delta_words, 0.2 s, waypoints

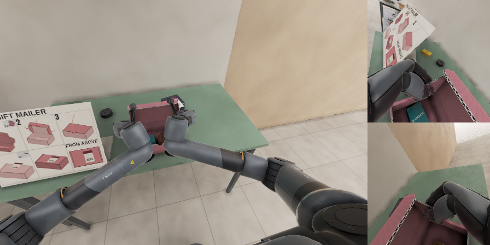R -20 453 524, -45 53 72, 89 19 41, 0, tips 18 39 122, 24 54 124, 6 56 122, -14 43 56. L -242 460 472, 10 54 83, 98 -20 1, 0, tips 18 -38 123, 24 -53 124, 6 -54 124, -14 -43 56. Base. Camera 615, 0 70 72, 100 0 0

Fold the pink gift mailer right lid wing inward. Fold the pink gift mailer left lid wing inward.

R left 13 down 10 near 22 tipaway 1 ccw 1t504512495i499490496m500497498r500500500 L left 9 down 11 near 19 tipaway 3 cw 2 tipleft 1 open 1t503483494i499507497m500507497r500500500 B500500500
